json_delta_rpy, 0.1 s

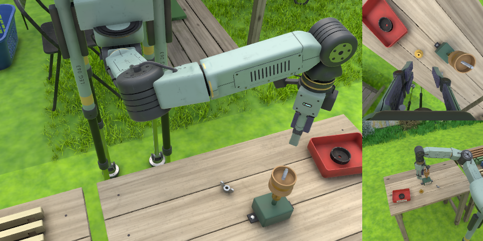R 621 354 203, 1 0 -100, 71 -70 1, 44. Base. Camera 1067 -59 808, -66 19 -72, 27 96 0

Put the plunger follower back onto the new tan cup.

{"arm": {"position": {"x": -3.2, "y": 2.9, "z": -26.5}}}
